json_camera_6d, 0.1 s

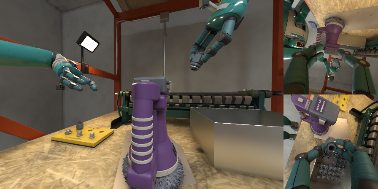R 174 -108 281, -42 88 22, -8 -28 96, 20, tips 0 -19 144, 12 21 147, -12 16 145. L -188 -28 330, 80 50 -34, 33 11 94, 36, tips 0 27 146, 12 -25 146, -12 -26 146. Base. Camera 1105, 0 -100 -1
{"right": {"position": [0.174, -0.108, 0.281], "rotation": [-0.902, -0.388, -0.189, -0.081, -0.280, 0.957], "gripper": 0.020, "thumb": [0.000, -0.019, 0.144], "index": [0.012, 0.021, 0.147], "middle": [-0.012, 0.016, 0.145]}, "left": {"position": [-0.188, -0.028, 0.330], "rotation": [-0.507, 0.858, 0.084, 0.333, 0.105, 0.937], "gripper": 0.036, "thumb": [0.000, 0.027, 0.146], "index": [0.012, -0.025, 0.146], "middle": [-0.012, -0.026, 0.146]}, "base": [0.000, 0.000, 0.000]}

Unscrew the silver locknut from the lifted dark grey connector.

{"right": {"position": [0.135, -0.129, 0.261], "rotation": [-0.732, -0.306, -0.609, -0.399, -0.531, 0.747], "gripper": 0.005, "thumb": [0.000, 0.005, 0.134], "index": [0.012, -0.001, 0.138], "middle": [-0.012, 0.001, 0.140]}, "left": {"position": [-0.163, -0.048, 0.313], "rotation": [-0.396, 0.908, -0.137, 0.301, 0.269, 0.915], "gripper": 0.036, "thumb": [0.000, 0.027, 0.146], "index": [0.012, -0.025, 0.146], "middle": [-0.012, -0.026, 0.147]}, "base": [0.000, 0.000, 0.000]}
